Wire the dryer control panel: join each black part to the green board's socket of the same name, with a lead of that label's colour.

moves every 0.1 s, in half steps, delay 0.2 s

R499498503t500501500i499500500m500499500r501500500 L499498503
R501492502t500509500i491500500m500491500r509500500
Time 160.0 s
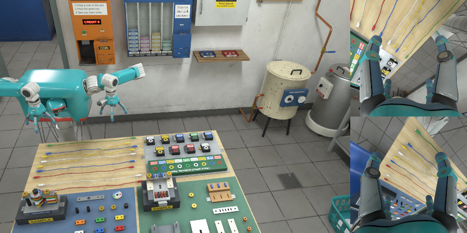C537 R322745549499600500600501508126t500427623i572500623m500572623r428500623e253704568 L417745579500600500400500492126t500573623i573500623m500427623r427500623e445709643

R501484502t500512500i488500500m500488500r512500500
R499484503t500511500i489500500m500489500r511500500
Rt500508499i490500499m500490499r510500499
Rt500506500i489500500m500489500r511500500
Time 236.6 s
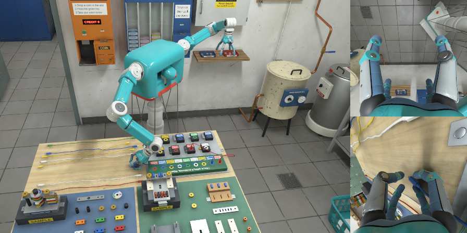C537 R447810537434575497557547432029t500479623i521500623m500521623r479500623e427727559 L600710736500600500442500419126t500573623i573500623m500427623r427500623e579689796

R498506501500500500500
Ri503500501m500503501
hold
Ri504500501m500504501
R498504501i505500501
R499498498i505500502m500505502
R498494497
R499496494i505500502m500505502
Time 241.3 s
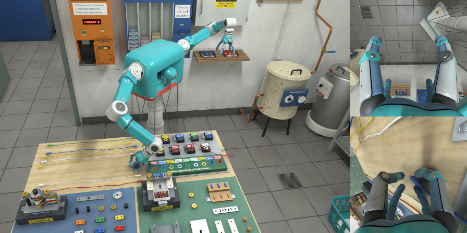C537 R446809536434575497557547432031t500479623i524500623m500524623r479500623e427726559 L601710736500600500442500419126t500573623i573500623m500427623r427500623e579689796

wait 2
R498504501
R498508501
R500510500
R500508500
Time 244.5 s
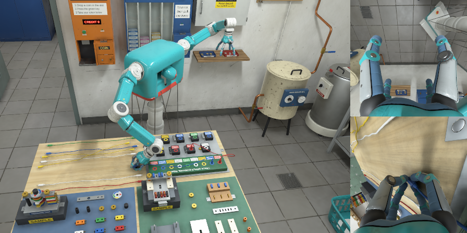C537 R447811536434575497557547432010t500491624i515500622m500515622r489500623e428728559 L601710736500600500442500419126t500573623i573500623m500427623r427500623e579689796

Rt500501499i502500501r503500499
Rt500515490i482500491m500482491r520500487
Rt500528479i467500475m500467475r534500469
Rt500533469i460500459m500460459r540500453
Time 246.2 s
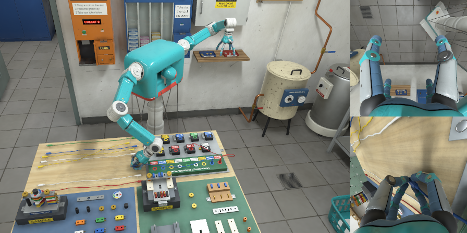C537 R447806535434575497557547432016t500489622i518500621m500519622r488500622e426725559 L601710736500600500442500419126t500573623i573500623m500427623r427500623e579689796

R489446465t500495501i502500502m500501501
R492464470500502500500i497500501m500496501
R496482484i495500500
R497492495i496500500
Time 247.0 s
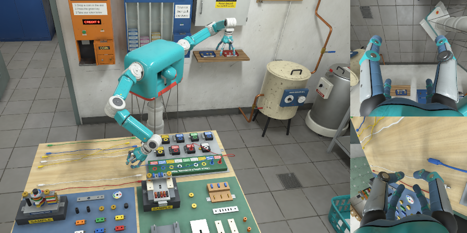C537 R445794527434575499555547431030t500479623i522500623m500522623r479500623e424719558 L600710736500600500442500419126t500573623i573500623m500427623r427500623e579689796

R504516519502494478500
R504524523501490469500
R505532525502488462500
R507542526502488467500
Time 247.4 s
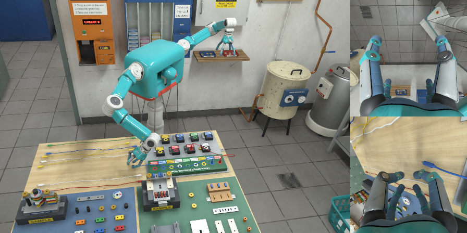C537 R446798530446584497564538433029t500479623i522500623m500522623r479500623e419717559 L601710736500600500442500419126t500573623i573500623m500427623r427500623e579689796

R508548523502492478500
R506542515501498490500
R504530507
R499516503
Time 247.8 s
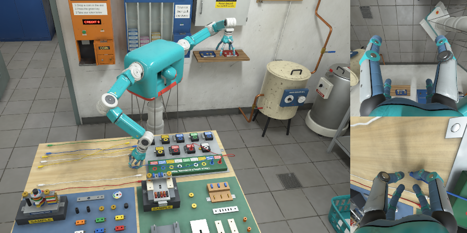C537 R448808535462592495573527438029t500479623i522500623m500522623r479500623e414718561 L600710736500600500442500419126t500573623i573500623m500427623r427500623e579689796

hold
hold
hold
Rt500504500i496500500m500496500r503500500
Rt500505500i495500500m500495500r504500500
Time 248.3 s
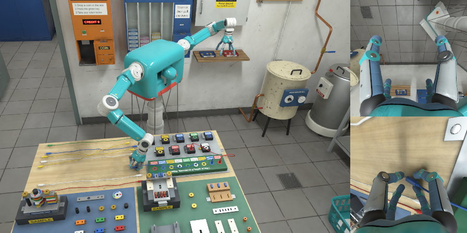C537 R448811535462592496573527438029t500479623i522500623m500522623r479500623e414719561 L600710736500600500442500419126t500573623i573500623m500427623r427500623e579689796

Rt500505500i495500500m500495500r504500500
Rt500505500i495500500m500494500r505500500
Rt500505500i495500500m500494500r505500500
Rt500505500i495500500m500494500r505500500
Rt500505500i500500499m500500499r505500500
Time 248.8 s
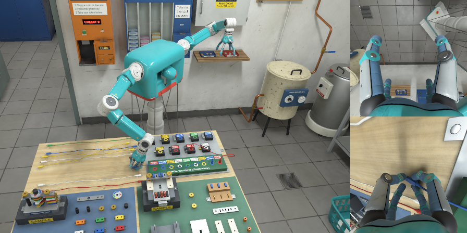C537 R448811535462592496573527438018t500485623i517500623m500516624r483500623e414719561 L600710736500600500442500419126t500573623i573500623m500427623r427500623e579689796

Rt500505500i500500499m500500499r505500500
Rt500505500r505500500
Rt500500499r505500500
Rr505500500
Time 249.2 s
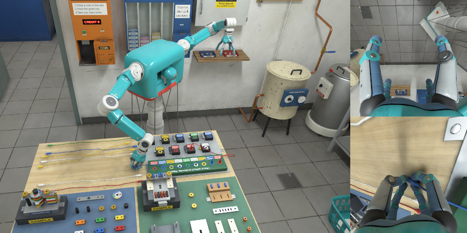C537 R448811535462592496573527438012t500491624i516500623m500516624r489500623e414719561 L600710736500600500442500419126t500573623i573500623m500427623r427500623e579689796

Rr506500500
Rt500505498i492500497m500491496r508500496
Rt500517490i476500485m500475484r524500482
Rt500527480i463500470m500463469r535500464
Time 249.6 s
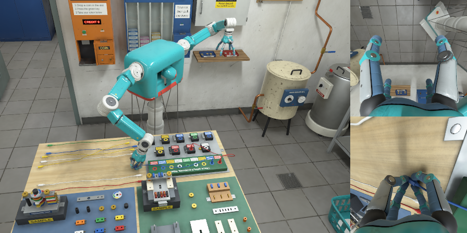C537 R448811535462592496573527438012t500490623i517500623m500516624r493500624e414719561 L600710736500600500442500419126t500573623i573500623m500427623r427500623e579689796

Rt500528476i460500463m500461464r537500458
Rt500522482i465500471m500468474r532500468
R501500502501498497500t500524479i462500466m500466470r534500463
Rt500527476i459500461m500463465r537500458
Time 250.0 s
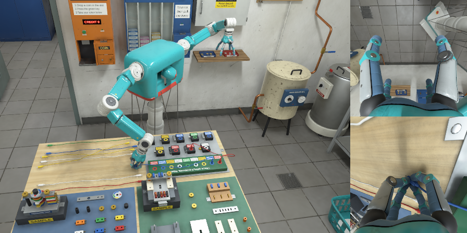C537 R448810535462592495573527438002t500495621i515500622m500511621r496500622e414719561 L600710736500600500442500419126t500573623i573500623m500427623r427500623e579689796

Rt500528474i458500458m500462462r538500455
hold
hold
R500502500t500527475
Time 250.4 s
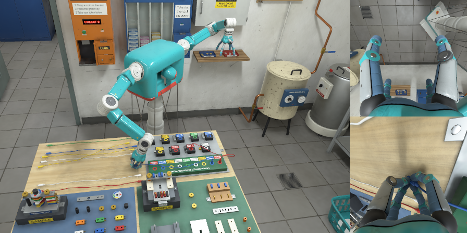C537 R448810535462592495574527438002t500495620i514500622m500511621r496500622e414719561 L600710736500600500442500419126t500573623i573500623m500427623r427500623e579689796

R500500500 L500494500
R500490500m501463463e500494500 L500486500e500490500
R500474500i459499458m501463463e497484502 L497472499e498474501
R500458500t500524479i462499465m501466469r535500462e491476505 L497458499e502464499
R498448501t500519485i467499474m501472478r530500472e490470506 L498448501e503458496
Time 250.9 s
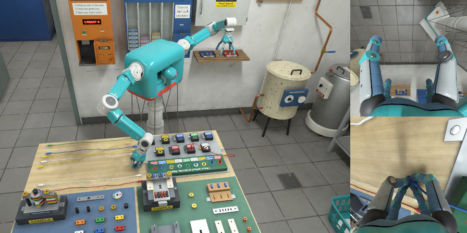C537 R448809535462593496574527438001t500496620i514500622m500511621r496500622e414717561 L601708736500600500442500419126t500573623i573500623m500427623r427500623e579686796

R498450501i466499473m501472478e493466504 L499450503e499454498
R498458501i466499473m501471478e495468503 L498456501e498458501
R498462501i466499473m502471478e497472502 L500460500e500462500
R498462501i466498473m502471478e497472502 L500462500e500464500
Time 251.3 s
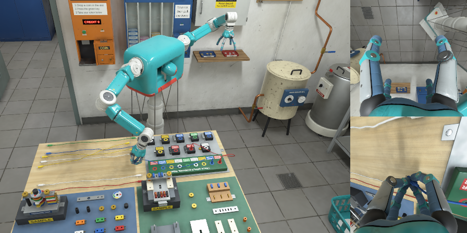C537 R448798535463593495574527438002t500496620i515500622m500511621r495500622e412710562 L600697736500600500442500419126t500573623i573500623m500427623r427500623e579677796

R498462501i466498473m502471478e497474502 L498462501e500466500
R501462502i466498473m502471478e497474504 L498462501e500464500
R498458501i466498473m502471478e497472504 L498458501e500460500
R500460500i466498473m502471478e497472504 L498462501e499462503
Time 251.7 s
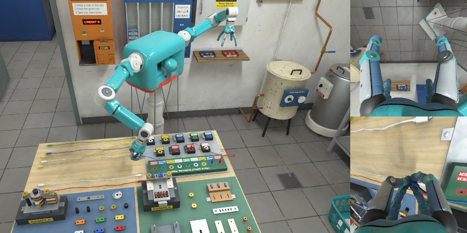C537 R448790535463593496574527438002t500496620i515500622m500511621r495500622e411703563 L600689736500600500442500419126t500573623i573500623m500427623r427500623e579669796

R498472501i466498472m502471478e498482505 L498472501e497466506
Ri466498472m502471478e497496504
Ri466498472m502471478
Ri466498472m502471478
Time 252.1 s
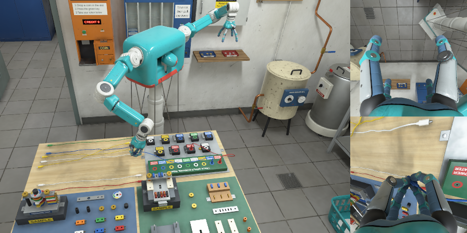C537 R448783535463593496574527438002t500496620i515500622m500511621r495500622e410699563 L600682736500600500442500419126t500573623i573500623m500427623r427500623e579662796

Ri466498472m503471478
Ri466498472m503471478
R501492502i466497472m503471478
R511474508i466497472m503471478
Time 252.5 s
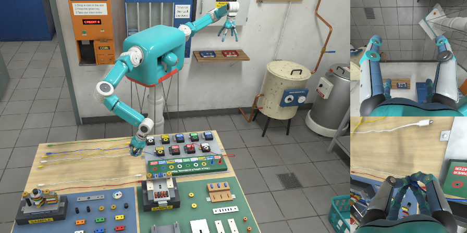C537 R448784535463593496574527439002t500496620i515500622m500511621r495500622e410700563 L601683736500600500442500419126t500573623i573500623m500427623r427500623e579663796

R528456517i466497472m503471478
R556450535501500497500i466497472m503471478
R584452552502498492500i466497472m503471478
R599462559506496483500i466497472m503472479
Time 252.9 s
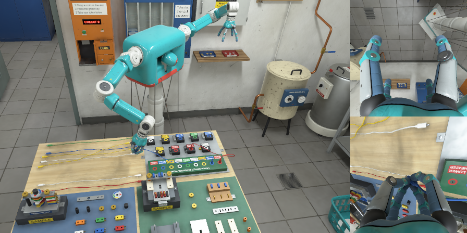C537 R453778538463593495574527438002t500496620i515500622m500511621r495500622e412698562 L600682736500600500442500419126t500573623i573500623m500427623r427500623e579663796

R604472563508494473500i466497472m503472479
R605480565509494467500i466497472m503472479
R605484565511492466500i466497471m504472478
R607488564510492465500i466497471m504472478
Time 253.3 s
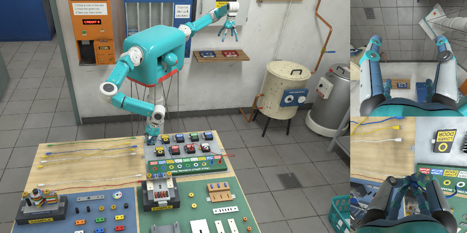C537 R476771551478598499580517442002t500496620i515500622m500511621r495500622e419701561 L601683736500600500442500419126t500573623i573500623m500427623r427500623e579663796

R608492566511492462500i466497472m504472479
R607494564510490460500i466497472m504472479
R607498564510490460500i466496472m504472479
R607500564512492459500i466496471m504472478
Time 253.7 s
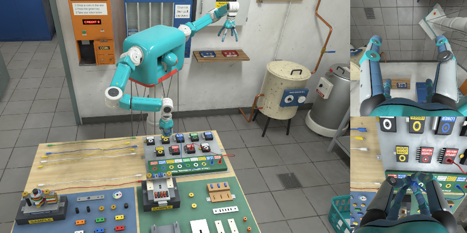C537 R500769565505600506585499448002t500496620i515500622m500511621r495500622e427709562 L601683736500600500442500419126t500573623i573500623m500427623r427500623e579663796

R607502564512492459500i466496471m504472478
R607506564513490461500t500522482i463497466m504468474r533500466
R609510563511490462500t500521484i464496469m504470477r532500469
R609518563509492463500t500523480i461497463m504467471r534500463
